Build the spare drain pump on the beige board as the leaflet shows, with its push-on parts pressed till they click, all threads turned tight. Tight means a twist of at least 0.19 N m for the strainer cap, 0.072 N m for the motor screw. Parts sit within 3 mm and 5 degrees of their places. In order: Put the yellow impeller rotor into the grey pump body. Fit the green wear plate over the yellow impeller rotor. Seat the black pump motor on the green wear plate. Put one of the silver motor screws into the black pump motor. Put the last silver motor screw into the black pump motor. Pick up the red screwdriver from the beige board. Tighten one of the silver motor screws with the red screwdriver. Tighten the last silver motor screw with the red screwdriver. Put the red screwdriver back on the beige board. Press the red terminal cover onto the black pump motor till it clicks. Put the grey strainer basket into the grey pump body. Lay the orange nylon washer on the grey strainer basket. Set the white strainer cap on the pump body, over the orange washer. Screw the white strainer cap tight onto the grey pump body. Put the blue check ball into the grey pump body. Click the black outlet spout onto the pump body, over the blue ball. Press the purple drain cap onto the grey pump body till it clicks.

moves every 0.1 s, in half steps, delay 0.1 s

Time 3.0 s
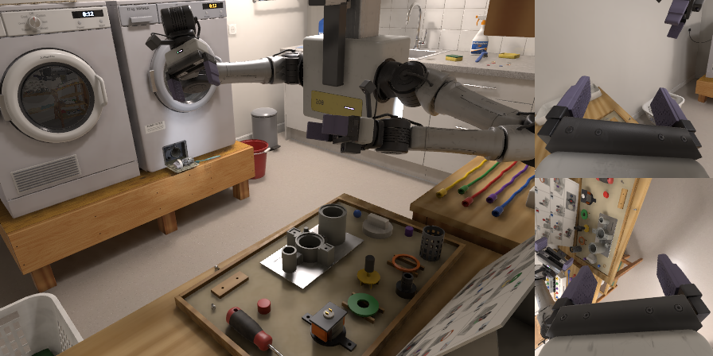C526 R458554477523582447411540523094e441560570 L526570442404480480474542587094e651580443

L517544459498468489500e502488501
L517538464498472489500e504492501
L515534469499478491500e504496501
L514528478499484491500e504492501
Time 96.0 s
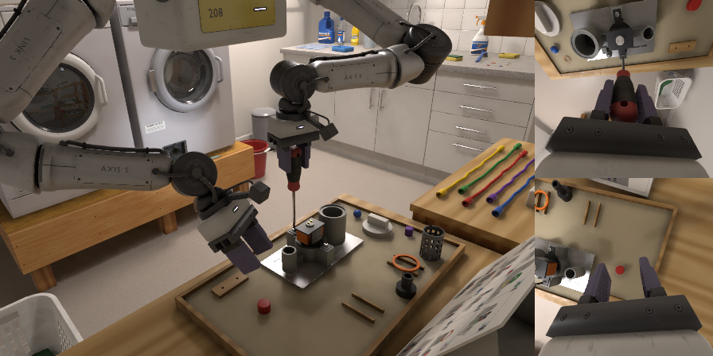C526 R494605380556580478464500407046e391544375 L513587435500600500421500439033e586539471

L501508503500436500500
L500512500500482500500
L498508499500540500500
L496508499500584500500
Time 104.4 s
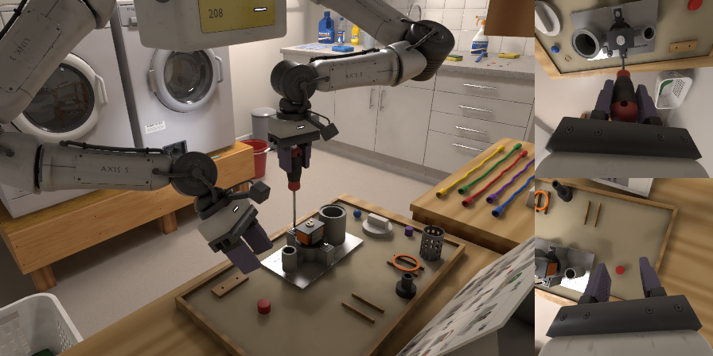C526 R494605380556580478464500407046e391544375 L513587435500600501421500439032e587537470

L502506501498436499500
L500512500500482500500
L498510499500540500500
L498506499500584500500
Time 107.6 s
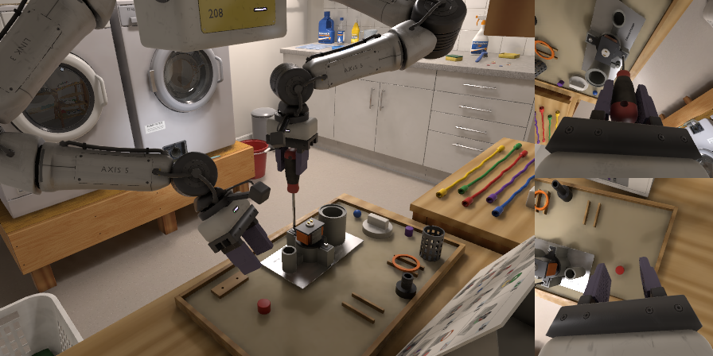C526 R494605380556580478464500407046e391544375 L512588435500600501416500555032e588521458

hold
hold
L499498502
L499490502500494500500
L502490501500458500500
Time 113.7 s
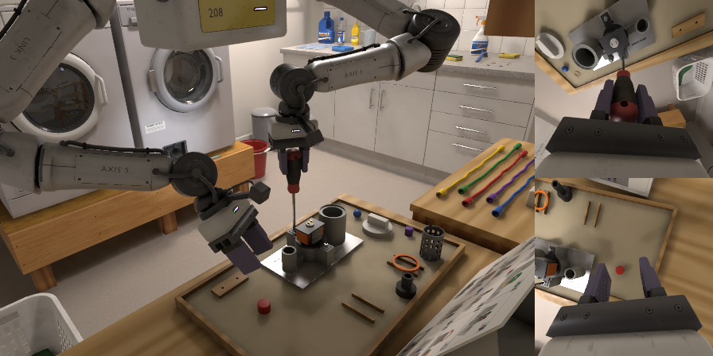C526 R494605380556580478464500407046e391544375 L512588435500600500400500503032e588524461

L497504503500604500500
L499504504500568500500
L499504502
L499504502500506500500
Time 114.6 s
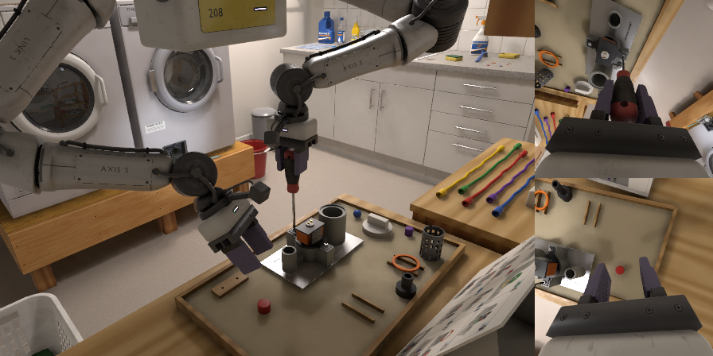C526 R494605380556580478464500407046e391544375 L512588435500600500419500558032e587517456

L503494499500418500500
L503500499500396500500e506556538
L503500497500392500500
L503500499500392500500
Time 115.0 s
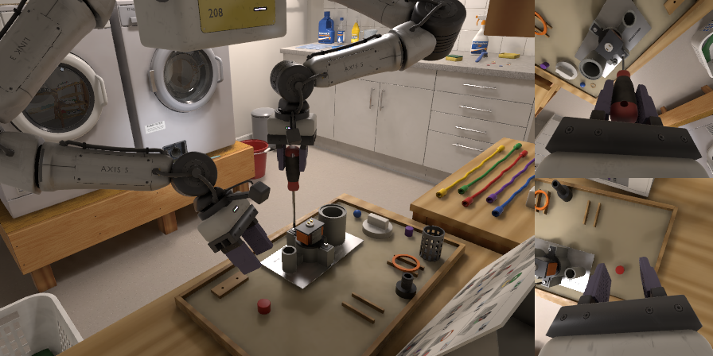C526 R494605380556580478464500407046e391544375 L512587435500600500401500513032e588524460

L504500499500392500500
L504502501500392500500
L504502501500400500500
L502506501500436500500
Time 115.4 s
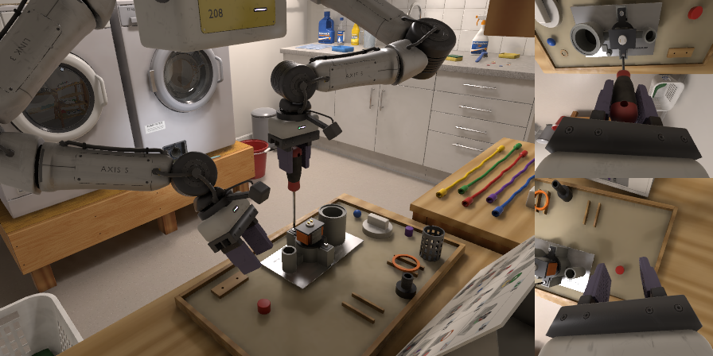C526 R494605380556580478464500407046e391544375 L513587435500600500427500432032e587537470

L500512500500482500500
L498510499500540500500
L496504501500584500500
L496504501500606500500
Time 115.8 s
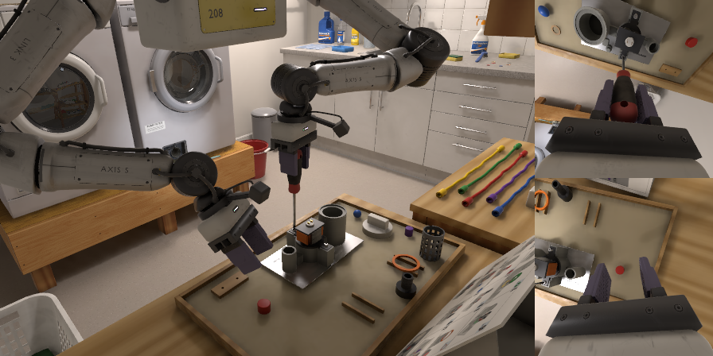C526 R494605380556580478464500407046e391544375 L513588435500600500426500432032e587535468

L496504501500610500500
L495504502500610500500
L495504502500610500500
L497504503500610500500e495454466
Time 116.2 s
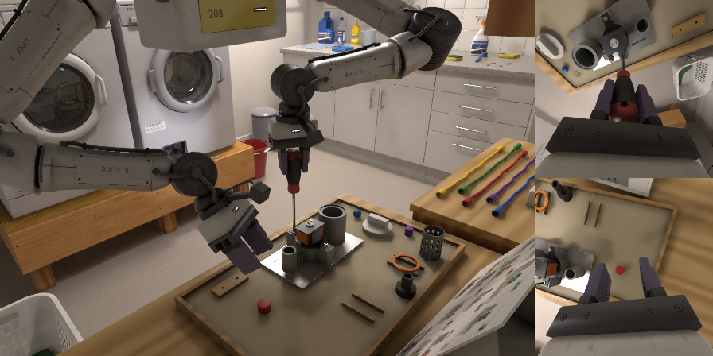C526 R494605380556580478464500407046e391544375 L512588435500600500400500503032e588523460

L497504503500604500500
L499498504500568500500
L499492502500520500500
L500490500500462500500
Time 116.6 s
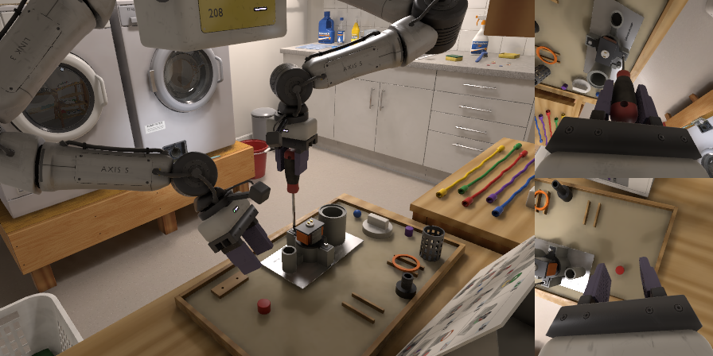C526 R494605380556580478464500407046e391544375 L512588435500600500418500558032e587517456

L503494499500418500500
L503500499500396500500
L503500499500392500500
L503500499500392500500
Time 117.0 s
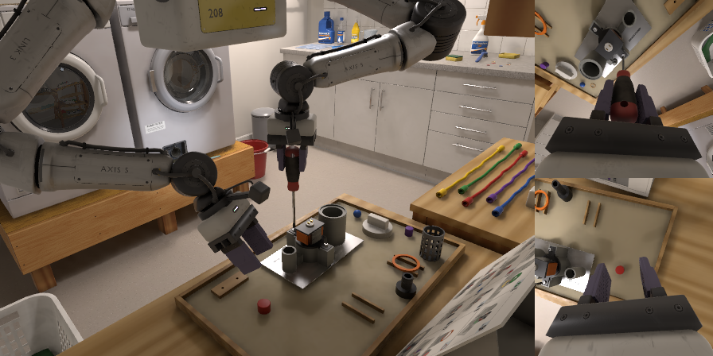C526 R494605380556580478464500407046e391544375 L512587435500600500400500503032e588526462

L504500499500394500500
L504500501500392500500
L504502501501398498500
L502508501501436498500
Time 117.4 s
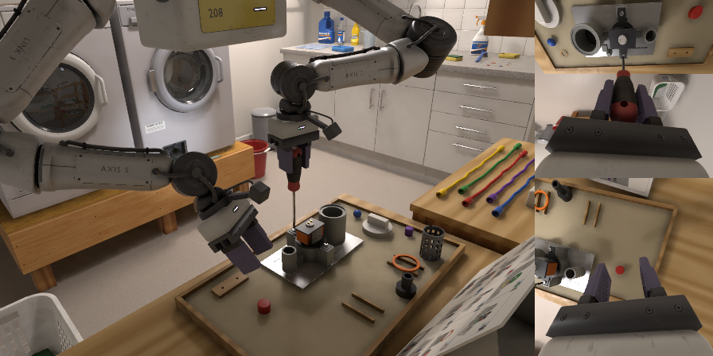C526 R494605380556580478464500407046e391544375 L513587435500600500427500432032e587536470

L500512500500484500500
L501510498500540500500
L498510499498584499500
L496510499497606501500
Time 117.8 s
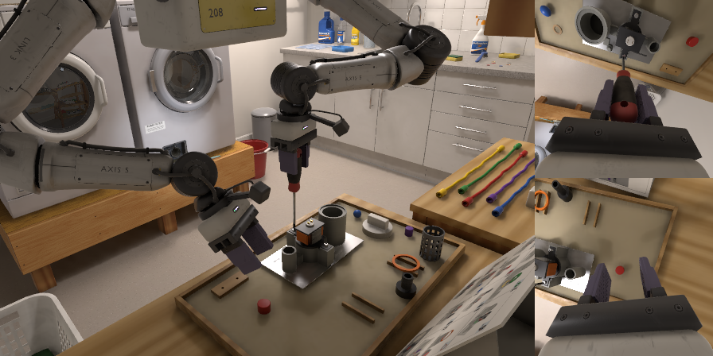C526 R494605380556580478464500407046e391544375 L513588435500600501426501432032e587533467

L496510501497610501500e503458467
L496510501499610502500
L495510502499610502500
L494510504499612502500
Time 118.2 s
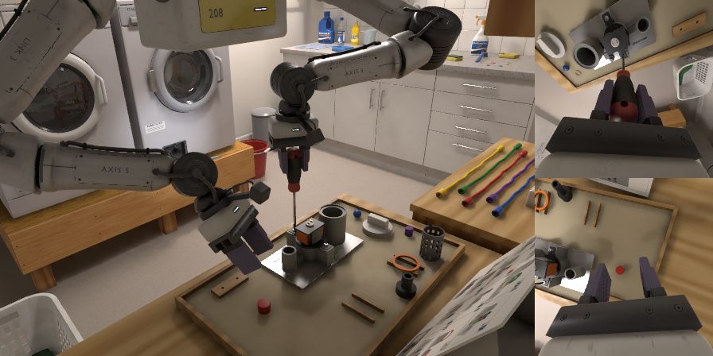C526 R494605380556580478464500407046e391544375 L513588435500600501400500503032e588523460

L494510504499604502500
L496504505499568502500
L499496504500520500500
L502492501500462500500
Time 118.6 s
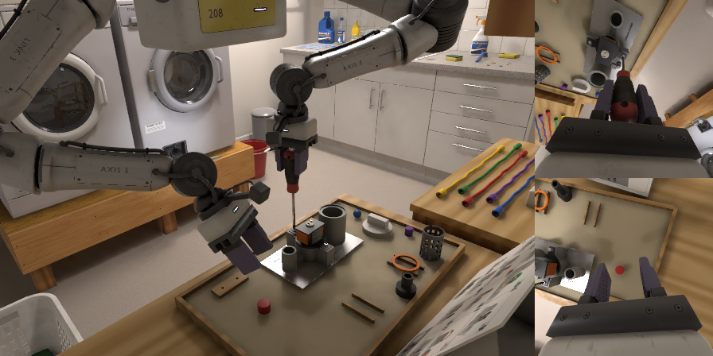C526 R494605380556580478464500407046e391544375 L512588435500600500418500558032e587516455

R500500500 L501494496500418500500
L503498499500398500500
L503500499500394500500
L504500499500392500500
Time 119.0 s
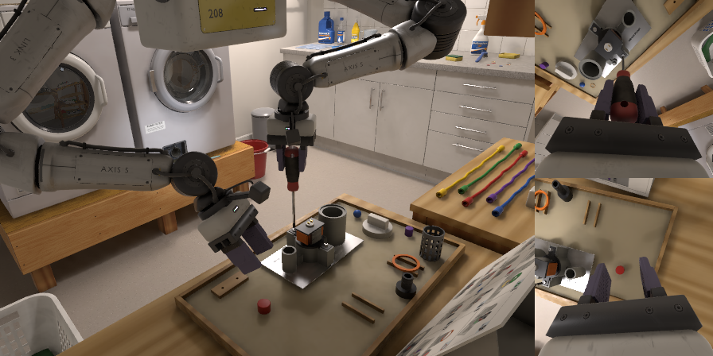C526 R494605380556580478464500407046e391544375 L512587435500600500400500504032e588525461

L504502499500392500500e498556542
L504500501500392500500
L502502501500398500500
L502508501501436498500
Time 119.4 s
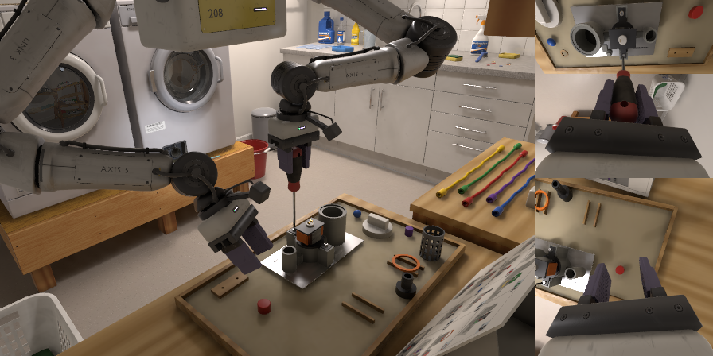C526 R494605380556580478464500407046e391544375 L513587435500600500427500432032e587536470

L500512500501482498500
L498510499500540500500
L498510499498584499500
L497510501498606499500
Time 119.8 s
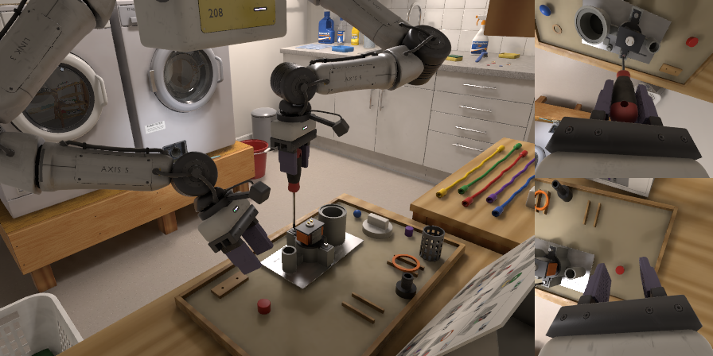C526 R494605380556580478464500407046e392544375 L513588435500600501426500432032e587533467

L497510501498610499500
L497510501500610500500
L497508503500612500500
L496506505500610500500
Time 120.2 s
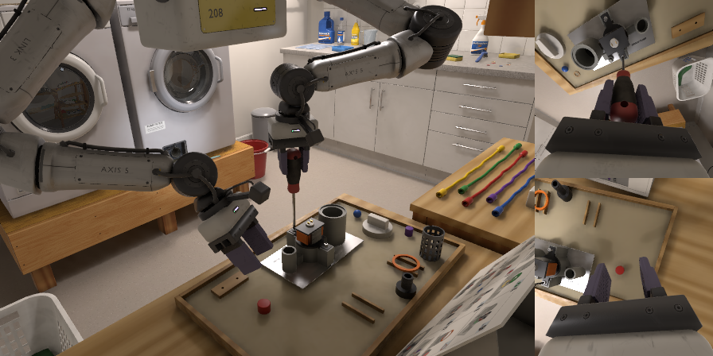C526 R494605380556580478464500407046e391544375 L512588435500600500400500503032e588522459

L496506505500604500500e492456468
L499506504503568499500
hold
hold
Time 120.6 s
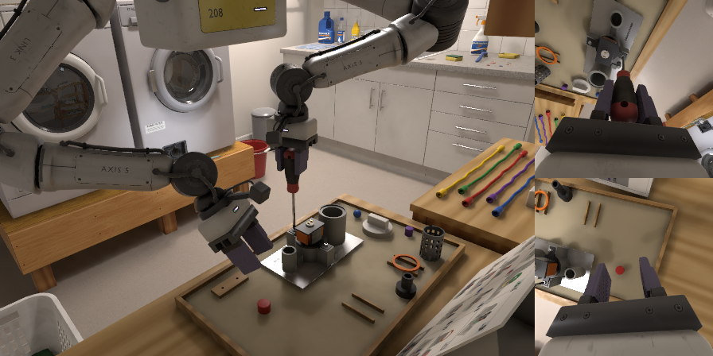C526 R494605380556580478464500407046e391544375 L512588435500600500419500558032e587516455

L501506503500502500500
hold
hold
L499500502
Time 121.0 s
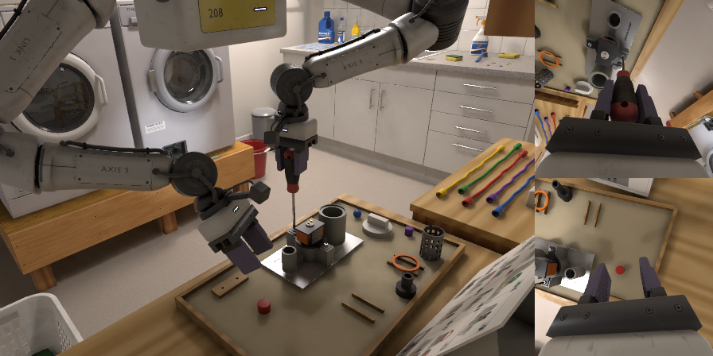C526 R494605380556580478464500407046e391544375 L512588435500600500419500559032e587516455

L499494502500494500500
L502492501500456500500
L503496499500416500500
L503500499500396500500
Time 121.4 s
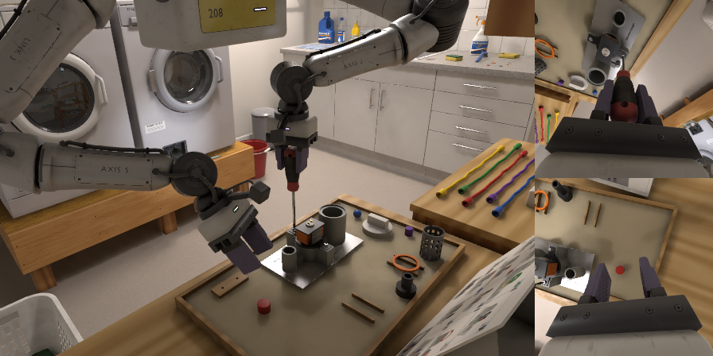C526 R494605380556580478464500407046e391544375 L512587435500600500405500532032e588519457

L503500499500394500500
L503500499500394500500
L504500499500392500500
L504500501500392500500
